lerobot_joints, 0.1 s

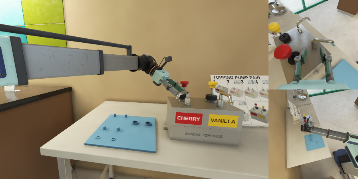R joints -61 91 183 183 -57 -93 -84, 614 618 988, 70 -45 -55, -57 -82 -7, 42. Torso joints 612. Base. Camera 507 38 1100, -16 97 -19, 99 16 1
{"j1.pos": -60.8, "j2.pos": 90.8, "j3.pos": 182.7, "j4.pos": 182.7, "j5.pos": -56.5, "j6.pos": -93.0, "j7.pos": -84.1, "grip.pos": 44, "t1.pos": 612.4, "forward.pos": 0.0, "left.pos": 0.0, "turn_left.pos": 0.0}

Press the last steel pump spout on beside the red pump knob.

{"j1.pos": -60.8, "j2.pos": 90.7, "j3.pos": 182.7, "j4.pos": 182.6, "j5.pos": -56.7, "j6.pos": -93.0, "j7.pos": -84.0, "grip.pos": 44, "t1.pos": 612.4, "forward.pos": -0.1, "left.pos": 0.0, "turn_left.pos": 0.0}
